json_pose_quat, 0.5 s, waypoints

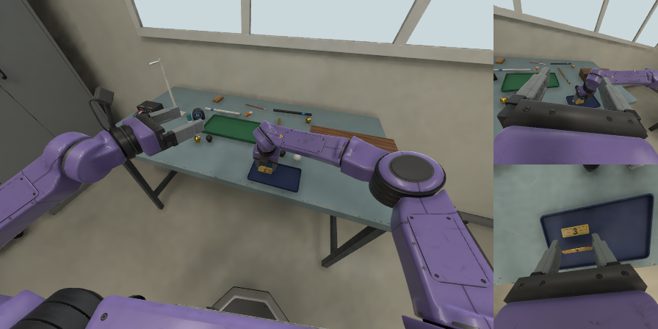R 615 -15 51, 27 -6 -96, -21 -98 0, 59. L 470 204 349, 81 -59 -7, -58 -81 5, 94. Base. Camera 129 10 572, 68 8 -73, 12 -99 0
{"right": {"position": [0.615, -0.015, 0.051], "rotation": [0.014, 0.985, -0.103, 0.137], "gripper": 0.059}, "left": {"position": [0.470, 0.204, 0.349], "rotation": [0.226, 0.701, -0.209, 0.643], "gripper": 0.094}, "base": [0.000, 0.000, 0.000]}

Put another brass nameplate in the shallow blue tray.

{"right": {"position": [0.623, -0.016, 0.024], "rotation": [0.010, 0.992, -0.104, 0.065], "gripper": 0.052}, "left": {"position": [0.471, 0.205, 0.349]}}
